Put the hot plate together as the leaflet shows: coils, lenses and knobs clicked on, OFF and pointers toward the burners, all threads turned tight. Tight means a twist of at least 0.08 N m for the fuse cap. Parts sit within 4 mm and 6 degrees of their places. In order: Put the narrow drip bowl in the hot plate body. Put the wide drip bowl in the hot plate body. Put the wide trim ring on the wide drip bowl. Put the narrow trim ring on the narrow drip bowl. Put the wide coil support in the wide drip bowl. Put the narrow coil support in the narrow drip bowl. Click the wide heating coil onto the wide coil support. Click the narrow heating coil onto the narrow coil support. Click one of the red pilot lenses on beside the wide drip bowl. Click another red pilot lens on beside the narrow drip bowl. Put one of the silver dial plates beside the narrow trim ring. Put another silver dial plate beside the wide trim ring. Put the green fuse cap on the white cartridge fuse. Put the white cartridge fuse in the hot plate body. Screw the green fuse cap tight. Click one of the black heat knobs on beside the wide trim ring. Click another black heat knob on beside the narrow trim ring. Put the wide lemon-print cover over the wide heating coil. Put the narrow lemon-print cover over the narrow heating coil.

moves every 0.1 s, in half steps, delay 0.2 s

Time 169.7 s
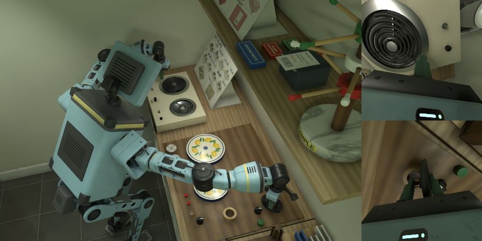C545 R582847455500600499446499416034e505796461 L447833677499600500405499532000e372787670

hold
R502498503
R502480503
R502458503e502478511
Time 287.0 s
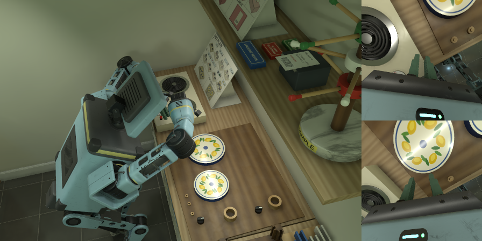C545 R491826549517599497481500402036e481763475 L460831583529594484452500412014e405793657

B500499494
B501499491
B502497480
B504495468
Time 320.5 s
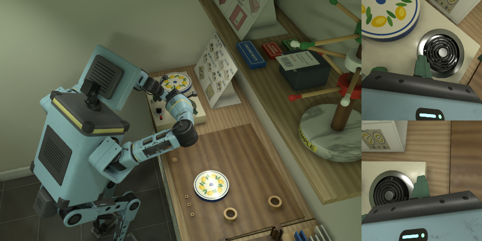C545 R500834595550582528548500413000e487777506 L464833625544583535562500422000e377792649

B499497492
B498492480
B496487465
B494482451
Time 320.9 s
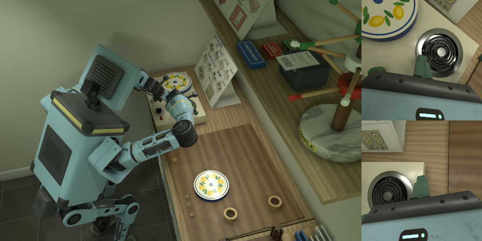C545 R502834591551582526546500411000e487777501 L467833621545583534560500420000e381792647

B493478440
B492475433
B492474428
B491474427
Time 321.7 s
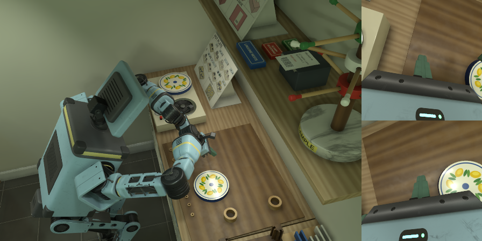C545 R522834508557582506510500400000e473777432 L500833550554583515526501403000e430792606

B497488467
L499500503 B498493482
hold
hold
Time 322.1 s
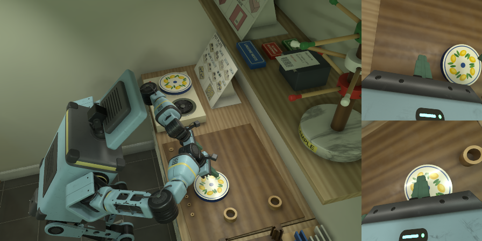C545 R521834484557582500499500400000e465777413 L504833528555583509515501401000e441792592

R499500503
hold
hold
hold
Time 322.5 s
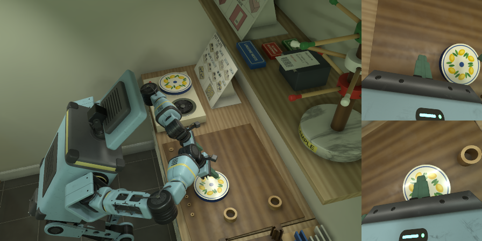C545 R521834485557582499499500400000e465777414 L504833529555583509516500401000e440792592

hold
R501504478500490500500 L502508485500496500500
R505510453500480500500 L506516466500490500500
R508518428498472501500 L509522448500484500500
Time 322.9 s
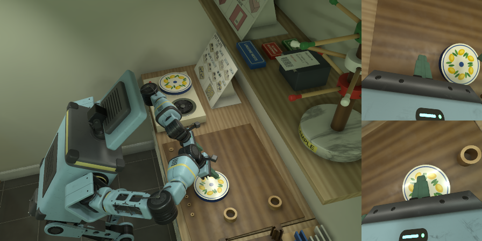C545 R521834483557582501502500400000e465778412 L504833528555583509517500401000e441792591

R507520419498468501500 L509526445500482500500
R506522424499468503500e455524420 L509530453500484500500
R505524441501474502500 L506530464500490500500
R503530466500484500500 L502532480
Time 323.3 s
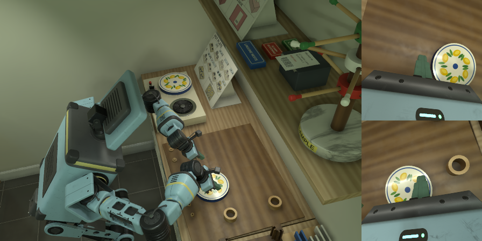C545 R522838467554583513523500403000e456783394 L506839517553583516528500404000e445795577

R501536486 L501530495499498498500
R501524497 L501520502
hold
hold
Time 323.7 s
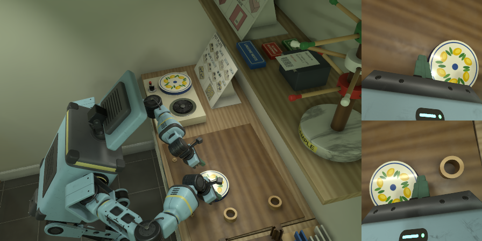C545 R523844463553583517531500405000e454787390 L507845514553583517530500405000e445798574

hold
hold
R500516496 L506512490
R499530491 L508524482501500502500
R500536493 L507530484
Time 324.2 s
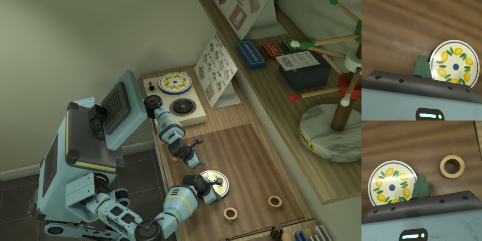C545 R523845463553583517530500405000e454788389 L507846514554583517530500405000e445799574

R499530498 L504528495
R498522504 L502524499
R497514507 L501516497
R498508508 L502508492
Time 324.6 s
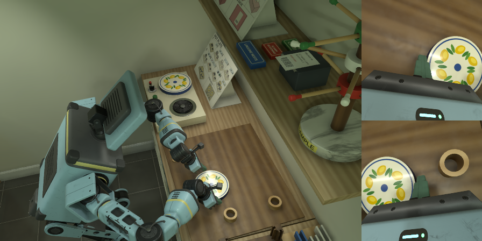C545 R522852462553583517530500405000e454790389 L508852512553583517530500405000e446802571

R499502510 L503502489
R497500511 L503500489
R495500512 L502500487
Re505494509
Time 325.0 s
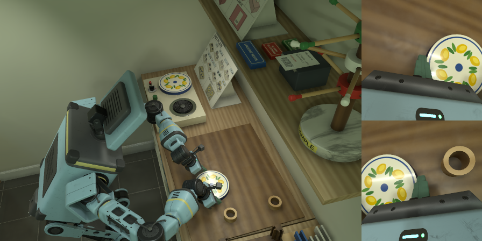C545 R522853463554583516530499405000e455791390 L508853510553583518531501405000e446803569

R495500512
hold
hold
R495478519 L500478496
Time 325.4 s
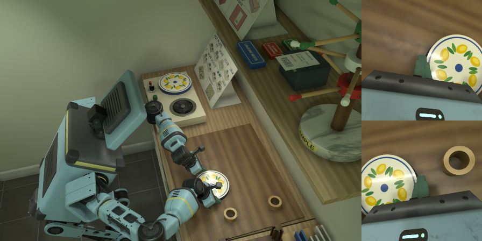C545 R522853463554583515529498404000e455790391 L509853510552583519531502405000e446802568

R494458534 L498458508
R493456562504494500500 L494456536496500498500
R492472588504490502500e532476553 L487470561497496499500
R491480603504488502500e537476566 L488480574497494499500
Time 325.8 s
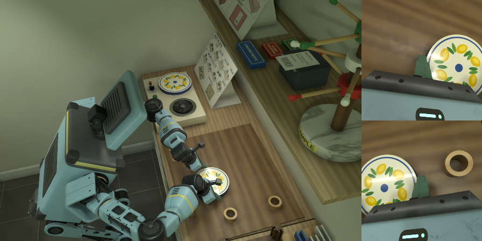C545 R522847468554583515529498404000e457787394 L508847515552583520532502405000e445799573

R491482606505488501500e535484567 L489482576496494500500
R491482606505490501500e533486571 L487480575495496499500
R491484606505490501500 L486482574497496499500
R489482607505488501500 L487482575497496499500e476488565
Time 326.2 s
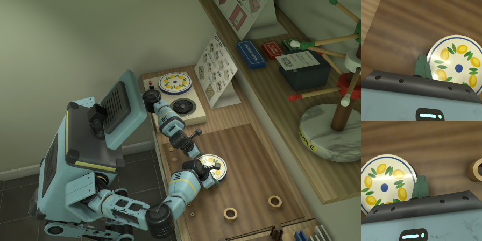C545 R522844487552583518535499406000e464783408 L505843533551583523538502407000e442797589

R488482605505488501500 L488480574497496499500e472484566
R488482605504488500500 L488480574496494498500
R487484608504488502500 L489482576496494498500
R487484608504488502500 L489482576496496500500
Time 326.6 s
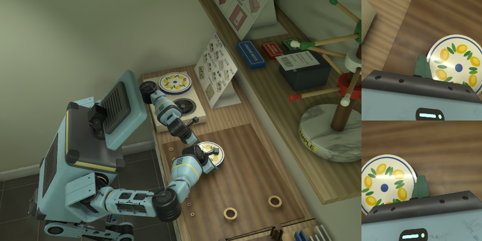C545 R521840506551583522540499408000e469781423 L502840552549583526543503410000e436794603

R486484606505488501500e509494581 L488482574496496500500
R486484606505488501500 L488482574496496498500
R486482606505488501500 L490480573496496498500
R485484604505490501500 L490482573497496499500
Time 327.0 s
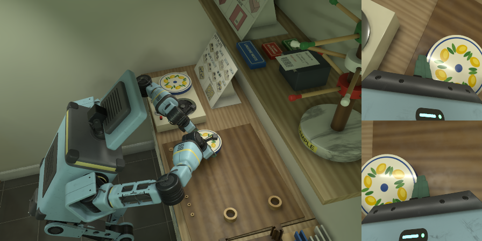C545 R521837526549583525545500411000e472781440 L499836570548583529547503412000e428794616

R485484600505490501500 L493482570497496499500
R486490583504490502500 L494486552496496498500e469490530
R487492561 L498490532e477490521
R488494538505494501500 L501492509e491498508
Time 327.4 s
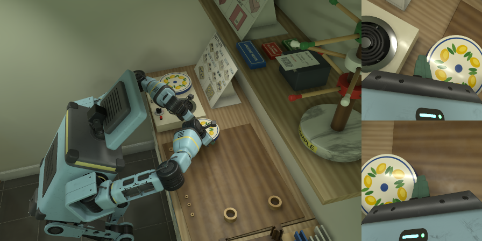C545 R521835543548583527549500413000e471782456 L496833587546583531552504415000e420793625

hold
hold
hold
hold
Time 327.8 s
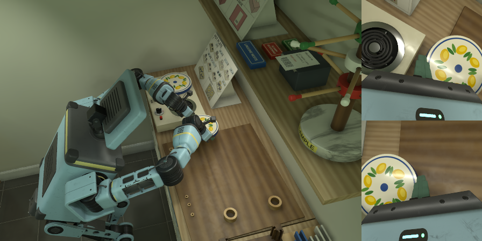C545 R521834546548583528550500413000e470782459 L496833589545583532552504415000e418792626

hold
L503498486
B500501503
B500502506
L503498489496502498500 B501503508
B501504510
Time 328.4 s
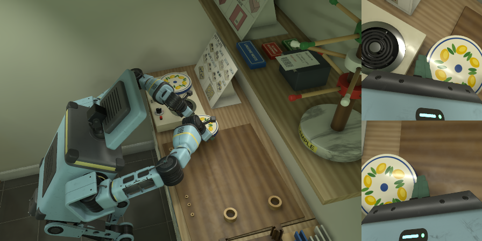C545 R520834548548583528551500414000e471782460 L495833591545583532553504415000e417792627

B501505513
B500506515
B500506515
B501506516
